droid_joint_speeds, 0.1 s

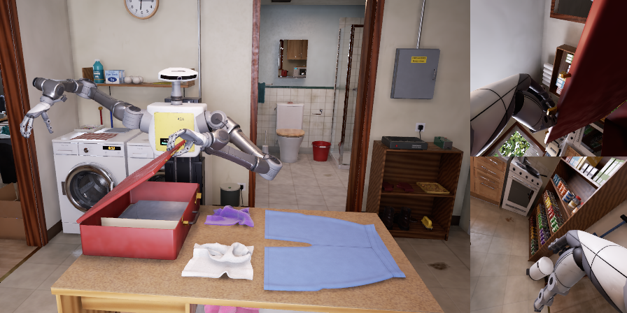R joints 80 135 -75 110 -83 63 -152, 378 -599 354, 0 0 -100, 87 -50 0, 104, tips 9 -10 133, 25 112 135, 7 113 135, -11 113 131. L joints 31 52 -26 134 27 -27 13, 612 117 350, 77 -45 -46, -10 63 -77, 17, tips 16 -34 134, 25 -67 135, 6 -67 135, -11 -68 131. Torso joints 686. Base. Camera 2042 488 729, -96 -8 -27, -9 100 1

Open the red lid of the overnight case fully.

[0.00, 0.00, 0.00, 0.00, 0.00, 0.00, 0.00, 0.00, 0.000, 0.000, 0.000, 0.000, 0.000, 0.000, 0.000, 0.000, 0.000, 0.000, 0.000, 0.000, 0.42, -0.12, -0.17, 0.04, -0.18, -0.31, -0.07, 0.99, 0.000, 0.000, 0.000, 0.000, 0.000, 0.000, 0.000, 0.000, 0.000, 0.000, 0.000, 0.000, -0.001, 0.000, 0.000, 0.00]
